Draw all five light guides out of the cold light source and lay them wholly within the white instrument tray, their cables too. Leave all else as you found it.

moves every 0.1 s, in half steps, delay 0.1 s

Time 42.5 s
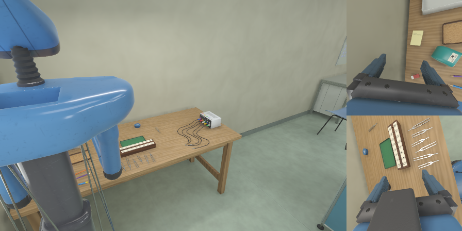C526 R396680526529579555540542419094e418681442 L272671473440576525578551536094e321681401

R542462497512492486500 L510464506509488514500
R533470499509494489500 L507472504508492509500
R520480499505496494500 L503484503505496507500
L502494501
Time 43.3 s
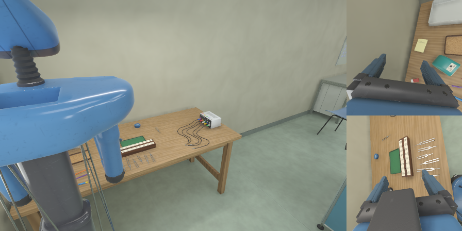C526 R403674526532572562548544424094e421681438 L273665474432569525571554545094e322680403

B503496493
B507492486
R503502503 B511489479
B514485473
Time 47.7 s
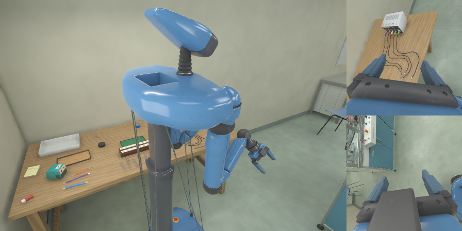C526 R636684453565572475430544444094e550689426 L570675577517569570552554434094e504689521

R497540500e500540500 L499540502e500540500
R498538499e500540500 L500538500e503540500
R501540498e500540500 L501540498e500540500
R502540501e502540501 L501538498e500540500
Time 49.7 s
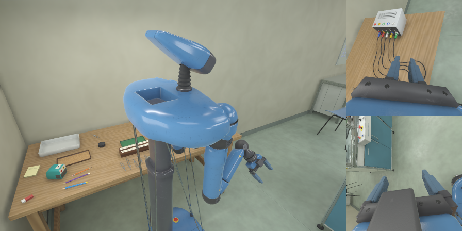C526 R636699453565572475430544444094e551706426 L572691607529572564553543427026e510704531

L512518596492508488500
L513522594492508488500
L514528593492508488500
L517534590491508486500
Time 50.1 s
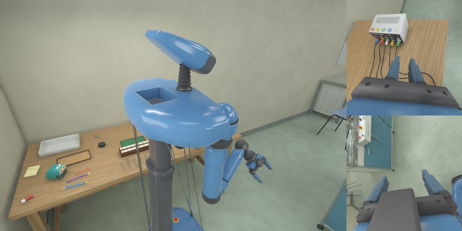C526 R636699454565572475430544444094e551706426 L574696628539573557552534421026e513701542

L518540585490508484500
L519546578492508485500
L518548567491510486500
L519546551492508488500
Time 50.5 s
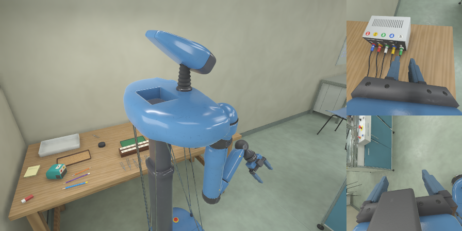C526 R636699454565572475430544444094e551706426 L578706646550572549550522416026e514697553

L515540537494506489500
L513532525495504493500
L508522515497504495500
L505512507
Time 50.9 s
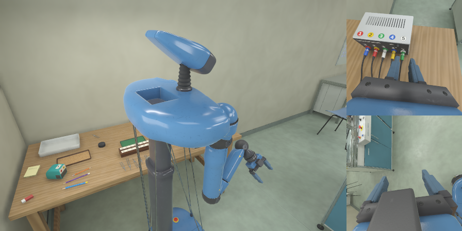C526 R636699454565572475430544444094e551706426 L581714654557570542547514413026e515694560

hold
hold
hold
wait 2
L504500498
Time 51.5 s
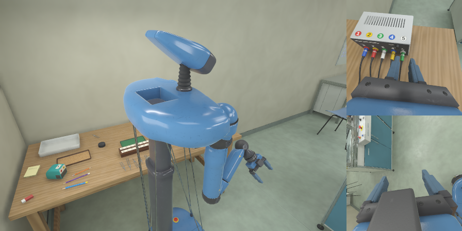C526 R636699454565572475430544444094e551706426 L581715655558570542547514413026e515694560

hold
hold
hold
L506514508494500498500
L512532516488500495500
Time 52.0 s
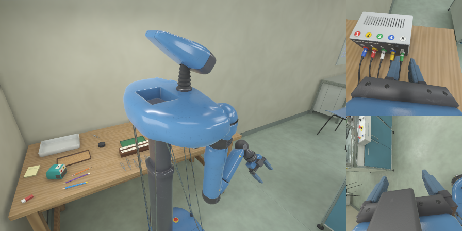C526 R636699453565572475430544444094e551706426 L582715655558570542547513413026e515693561

L518544521487500494500
L520550523488500492500
L520544520490498494500
L515538516
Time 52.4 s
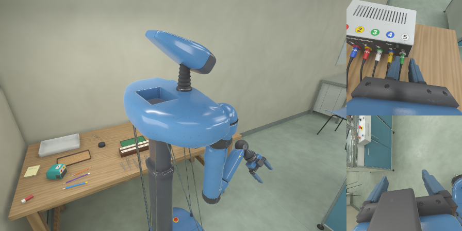C526 R636699454565572475430544444094e551706426 L586725659561571535547502412026e517689567

L512528511497500497500
L508518507498500499500
L503508503
hold
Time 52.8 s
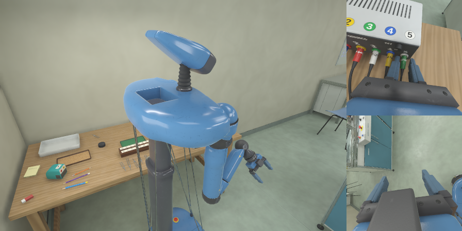C526 R636699454565572475430544444094e551706426 L589731662562571533548500412026e519687569

hold
L500498500500500500474
hold
L500500500
hold
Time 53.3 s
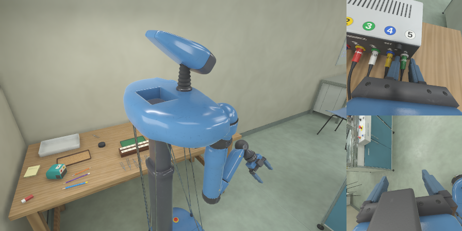C526 R636699454565572475430544444094e551706426 L589731662562571534548500412017e519687569

hold
L500500497
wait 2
L487500491
L472500483
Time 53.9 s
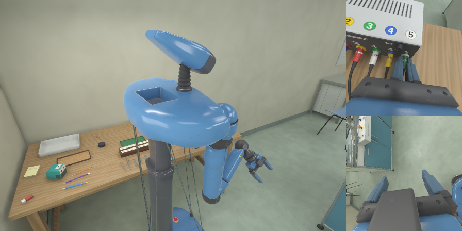C526 R636699454565572475430544444094e551706426 L589731662562571534548500412012e519687569

L460500476
L456498472
L459496474
L466490481
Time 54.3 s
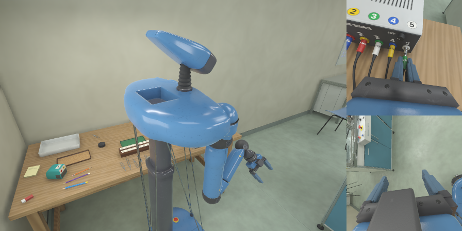C526 R636699454565572475430544444094e551706426 L582731658562571534548500412013e514692564

L479476487
L489458491
L494436492
L495420490501500498500
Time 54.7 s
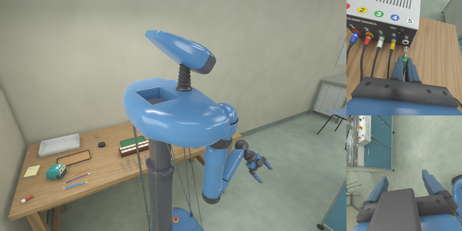C526 R636699454565572475430544444094e551706426 L577725655562571534548500412012e511694561

L489408488
L481404488501502496500
L474404490502502494500
L467406489502502494500
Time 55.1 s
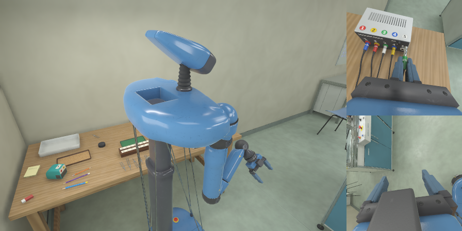C526 R636699453565572475430544444094e551706426 L574706652563569534548500412012e511694562

L460408491504502493500
L457408494504500493500
L456410496504500493500
L454410497502502491500
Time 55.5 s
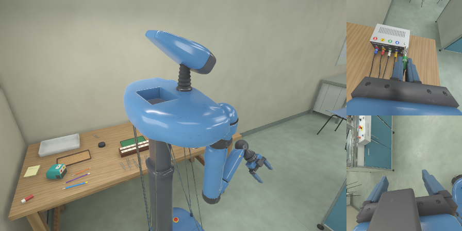C526 R636699454565572475430544444094e551706426 L565683650567565536547500412012e508692566

L455410503502502491500
L454410507504502493500
L457410507504502493500
L458408506504502493500
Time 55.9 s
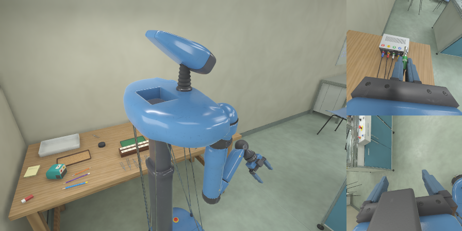C526 R636699454565572475430544444094e551706426 L554664650571559537546500411012e503686575

L459406504504500493500
L463406502504500493500
L470404501504502493500
L476402497504502493500
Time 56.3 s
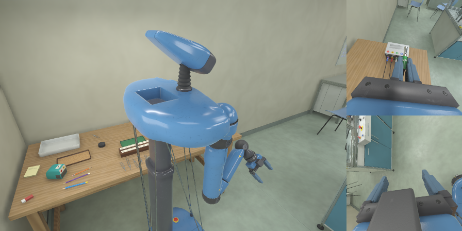C526 R636699454565572475430544444094e551706426 L547646651574555539546500411012e500679583

L480402496504500493500
L484400497504500490500
L486402509504502490500
L483408525504502493500
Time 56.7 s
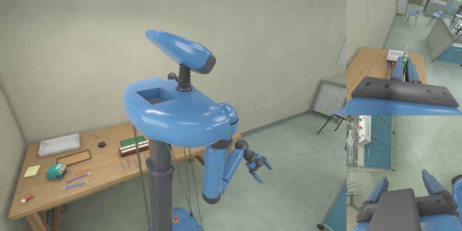C526 R636699454565572475430544444094e551706426 L542621651578548540545500411012e495664596

L479420545504500493500
L474432560504500493500
L473450561
L475464555
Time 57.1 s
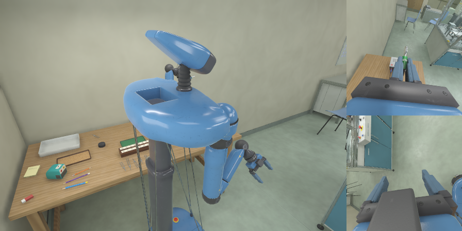C526 R636699454565572475430544444094e551706426 L538606659581544540544499410012e492652602

L482476545501498498500
L485482535503498497500
L491490519
hold
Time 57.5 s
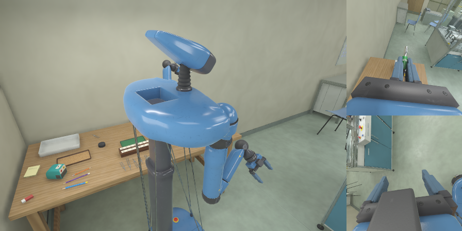C526 R636699454565572475430544444094e551706426 L533600670581542540545499410012e488644605

hold
hold
hold
hold
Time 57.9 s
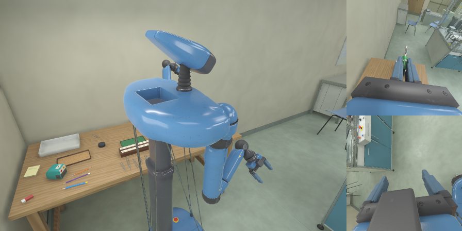C526 R636699454565572475430544444094e551706426 L533599670581542541545500411012e488643605

hold
hold
hold
hold
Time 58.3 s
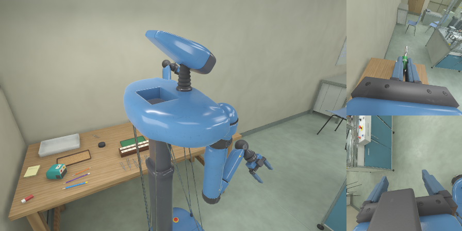C526 R636699454565572475430544444094e551706426 L533600670581542541545500411012e488643605

hold
hold
hold
hold
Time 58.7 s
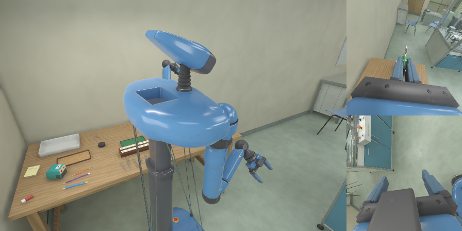C526 R636699454565572475430544444094e551706426 L533600670581542541545500411012e488643605

hold
hold
hold
hold
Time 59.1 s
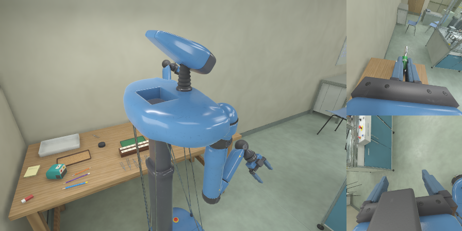C526 R636699454565572475430544444094e551706426 L533600670581542541545500411012e488643605

hold
hold
hold
hold
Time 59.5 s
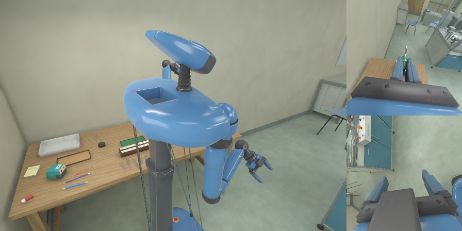C526 R636699454565572475430544444094e551706426 L533600670581542541545500411012e488643605

hold
hold
hold
hold
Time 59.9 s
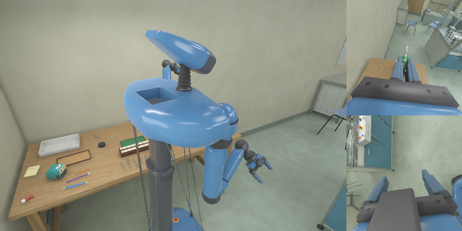C526 R636699454565572475430544444094e551706426 L533600670581542541545500411012e488643605

hold
hold
hold
hold
